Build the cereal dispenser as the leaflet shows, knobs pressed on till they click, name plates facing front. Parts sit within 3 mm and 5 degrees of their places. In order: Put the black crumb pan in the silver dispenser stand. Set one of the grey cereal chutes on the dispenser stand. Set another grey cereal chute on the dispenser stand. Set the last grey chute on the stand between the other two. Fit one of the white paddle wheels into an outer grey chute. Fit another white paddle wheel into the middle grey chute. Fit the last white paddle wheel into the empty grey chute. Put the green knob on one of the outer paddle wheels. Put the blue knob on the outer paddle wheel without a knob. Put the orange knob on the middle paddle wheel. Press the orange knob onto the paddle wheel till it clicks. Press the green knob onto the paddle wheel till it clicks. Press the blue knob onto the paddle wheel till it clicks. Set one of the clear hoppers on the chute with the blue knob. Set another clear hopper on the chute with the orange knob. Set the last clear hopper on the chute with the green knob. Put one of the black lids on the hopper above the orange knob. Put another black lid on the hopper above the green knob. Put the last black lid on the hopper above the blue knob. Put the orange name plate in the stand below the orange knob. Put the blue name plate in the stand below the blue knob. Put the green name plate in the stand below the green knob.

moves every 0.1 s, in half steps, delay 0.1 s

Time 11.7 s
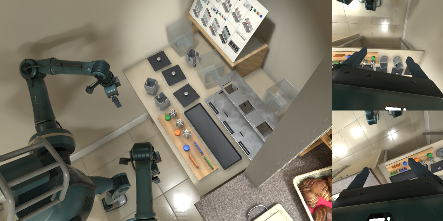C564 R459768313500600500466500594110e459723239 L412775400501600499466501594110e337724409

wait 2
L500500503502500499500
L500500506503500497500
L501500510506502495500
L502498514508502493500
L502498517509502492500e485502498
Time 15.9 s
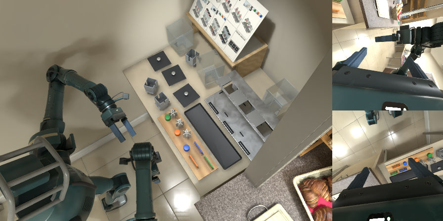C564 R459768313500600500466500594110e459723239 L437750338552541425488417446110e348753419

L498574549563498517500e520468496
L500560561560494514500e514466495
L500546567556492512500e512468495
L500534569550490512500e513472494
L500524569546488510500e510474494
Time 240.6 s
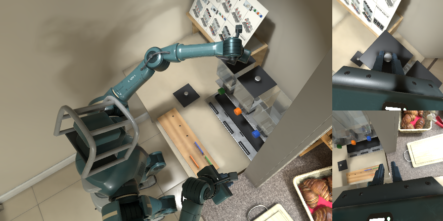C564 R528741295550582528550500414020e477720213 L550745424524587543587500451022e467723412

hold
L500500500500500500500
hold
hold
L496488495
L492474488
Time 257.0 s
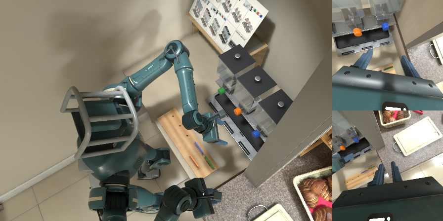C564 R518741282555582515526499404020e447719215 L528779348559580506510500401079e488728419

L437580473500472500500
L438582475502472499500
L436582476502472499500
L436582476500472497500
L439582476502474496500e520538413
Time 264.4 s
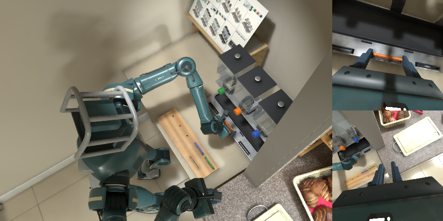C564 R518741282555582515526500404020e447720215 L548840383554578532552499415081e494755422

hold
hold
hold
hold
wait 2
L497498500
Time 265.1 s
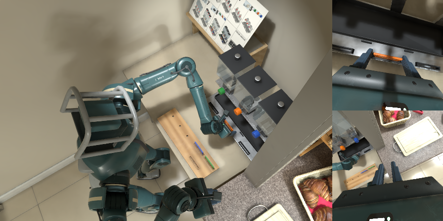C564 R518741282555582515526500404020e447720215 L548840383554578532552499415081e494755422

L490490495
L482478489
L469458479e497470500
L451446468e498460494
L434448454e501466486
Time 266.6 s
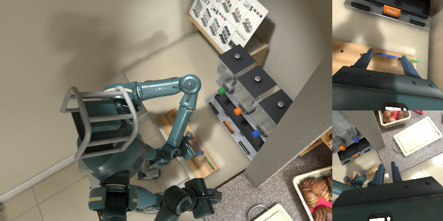C564 R518741282555582515526500404020e447719215 L504828353555576534553500415078e500751396

hold
hold
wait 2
L504512502498498501500
L508526503498496501500
L512542508498496501500
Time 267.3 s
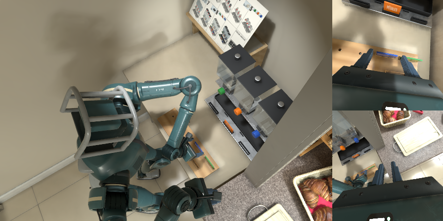C564 R518741282555582515526500404020e447719215 L504831354554577534553500415078e500754396

L515550508
L511538506
L505518503
L501506502
hold
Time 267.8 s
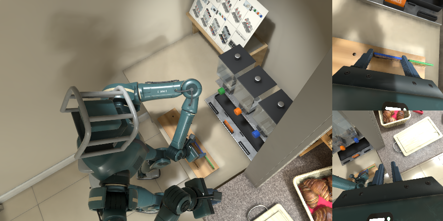C564 R518741282555582515526500404020e447719215 L507840355553578534555499416078e500758397

hold
L500500500500500500494
hold
L500500500500500500494
hold
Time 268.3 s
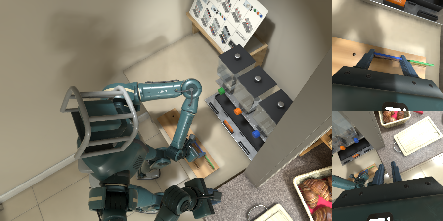C564 R518741282555582515526500404020e447719215 L507840355553578534555499416070e500758397

L500500500500500500494
hold
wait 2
L500496500
L500488500
L500472500
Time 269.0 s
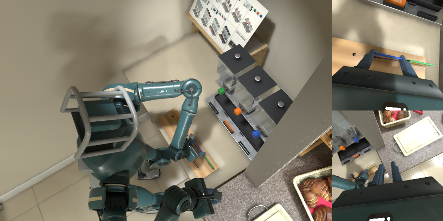C564 R518741282555582515526500404020e447719215 L507839355553578534555499416069e500758397

L504460499
L523458499
L546464497
L574478497e496474514
L597492495502502499500e498486510
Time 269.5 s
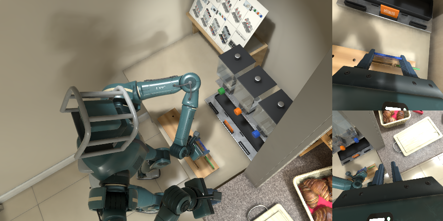C564 R518741282555582515526500404020e447719215 L514830355553578534555499416069e499752400

L608502496502504499500e500500503
L611508496502504499500e502508496
L611512496502504499500e502512487
L608516493
L601516494500504500500
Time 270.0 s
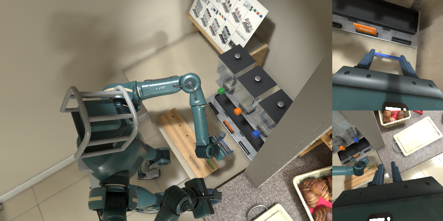C564 R518741282555582515526500404020e447719215 L543831353554577534553500415069e499752400

L592514496
L568510496500504497500
L543506497
L519504497
hold
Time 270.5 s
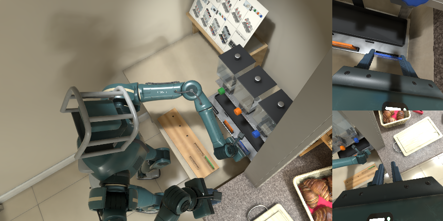C564 R518741282555582515526500404020e447720215 L562834352555576533551500414069e500758394

hold
hold
hold
L508504506498498501500
L516508510497498503500
L512510508
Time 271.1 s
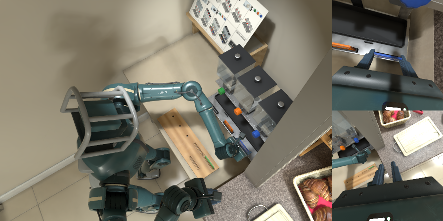C564 R518741282555582515526500404020e447720215 L564835353555577532551500414069e500759394

L505508503498500501500
L501510502
L500512500
L499516498
L499516498
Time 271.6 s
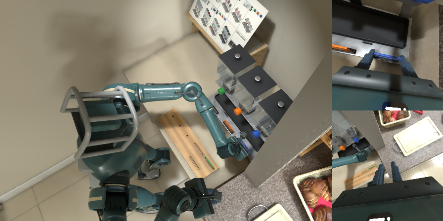C564 R518741282555582515526500404020e447720215 L564837354554578532552499414069e500761394

L500514500
L500510500
hold
hold
L499508498498500501512
hold
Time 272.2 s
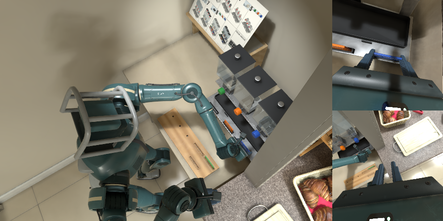C564 R517741282555582515526500404020e447720215 L564839354555578532552499414069e500762394

L500506500
hold
hold
hold
L493488495
L482476489
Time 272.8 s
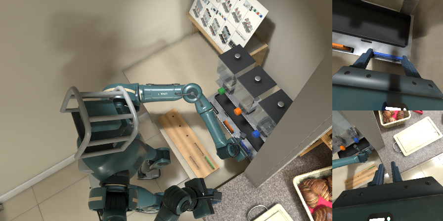C564 R518741282555582515526500404020e447720215 L564839353554578531552499414081e500762394

L464458481e500462500
L448446474
L429448467502498499500
L412460463503496500497
L404470459503498500497
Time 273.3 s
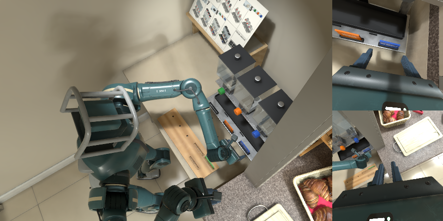C564 R518741282555582515526500404020e447720215 L550828347554578532552499415081e500754394

L401476459502498499500
L398484462
L399492463e497492460
L413506467501498502500e497502457
L429520474501496502500e497512457
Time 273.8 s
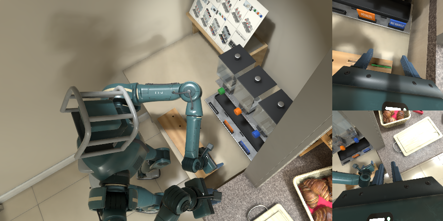C564 R518741282555582515526500404020e447719215 L523823337555577534553499415078e499749387

L457530484e499520472
L483528493
L496518498500500500500
hold
hold
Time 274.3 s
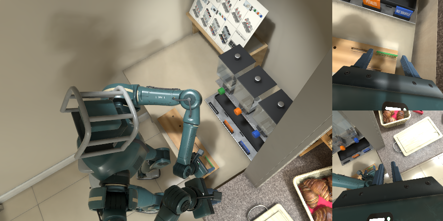C564 R518741282555582515526500404020e447719215 L515829334554577535554500416078e499753380

hold
hold
L507512502
L511526504498500501500
L514544509
L515552511498500501500
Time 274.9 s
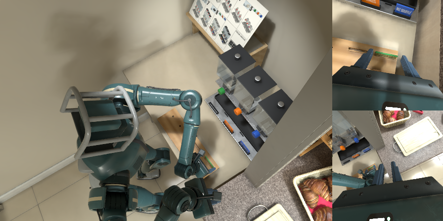C564 R518741282555582515526500404020e447719215 L517835335553577535555500416078e499756381

L511538506
L505520503
hold
hold
L500500500500500500494
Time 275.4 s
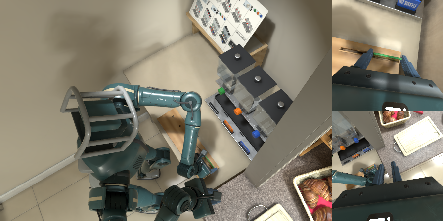C564 R518741282555582515526500404020e447719215 L519840336553578534555499416078e499760381

hold
L500500500500500500494
hold
L500500500500500500494
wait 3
L500496500
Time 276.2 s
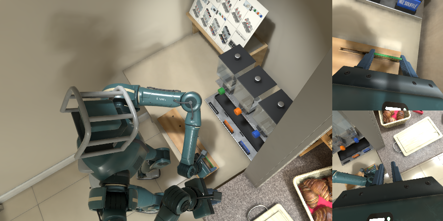C564 R518741282555582515526500404020e447719215 L519840336553578534555499416069e499760381

L500490500
L498478501
L500468506
L504464523
L505466546
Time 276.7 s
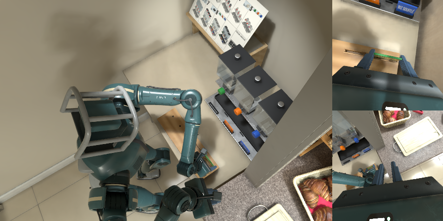C564 R518741282555582515526500404020e447719215 L519834338553578534554499416069e500755385

L508476573
L509486593
L513496603e490472589
L511502604503502500500
L510506603
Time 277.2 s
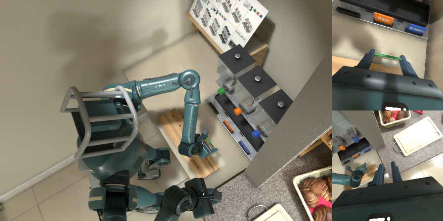C564 R518741282555582515526500404020e447720215 L522830362554577534554500416069e498748407

L510508603500502500500
L511508604e461512608
L510508603e453524610
L509510604503502500500e443528605
L510510603e435524599
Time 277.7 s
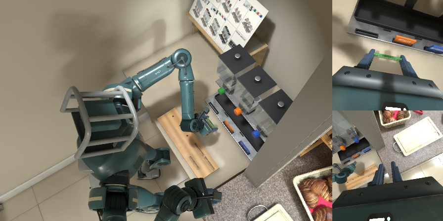C564 R518741282555582515526500404020e447720215 L525833390554577533552500415069e486751435

L509508596e430524590
L508506586e430530577
L507504563e447522552
L504502539
L503500516
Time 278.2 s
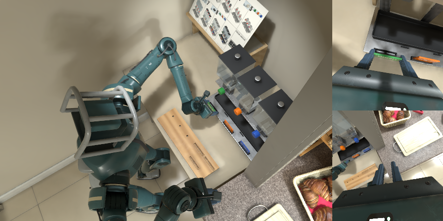C564 R518741282555582515526500404020e447720215 L527834410555577533552500415069e471757453

hold
L500500500
hold
L499500498500502500500
hold
L500500500
hold
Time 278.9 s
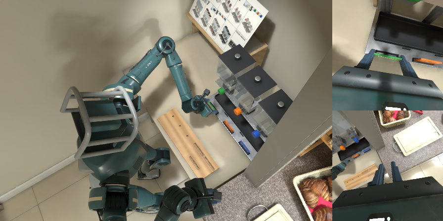C564 R518741282555582515526500404020e447720215 L527834410555577533551500414069e470757453

L503500500
L512502505497500500500
L522506510496500501500
L518508511496500501500
L508510506
L501510502
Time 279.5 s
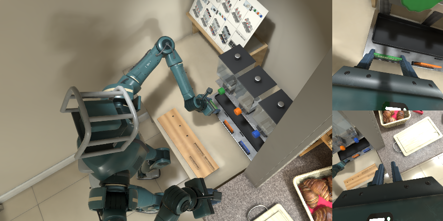C564 R518741282555582515526500404020e447720215 L531835412555578531551498414069e470757454

L500512500
L500514500
L502518499
L502516499
L502510499
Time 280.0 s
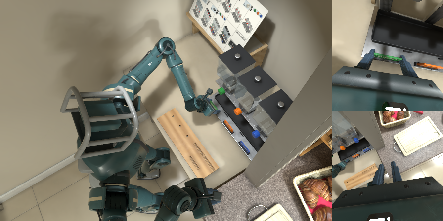C564 R518741282555582515526500404020e447720215 L531839412555578531551498414069e471759453

hold
hold
L500508500498500501512
hold
hold
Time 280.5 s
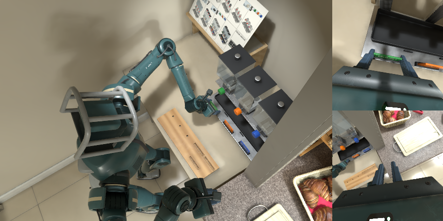C564 R518741282555582515526500404020e447720215 L531840412555578531551499414079e471759452

L500502500
hold
hold
L493494495
L485482492
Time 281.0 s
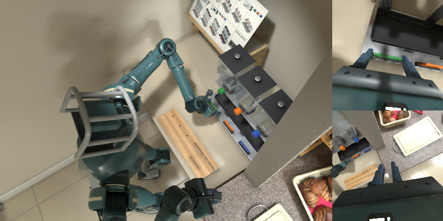C564 R518741282555582515526500404020e447720215 L531840412554578532552499414081e471759452

L473460484499500498500e491482505
L458444473e490476506
L444438464e493478504
L435442459e498478501
L433448460e506480495
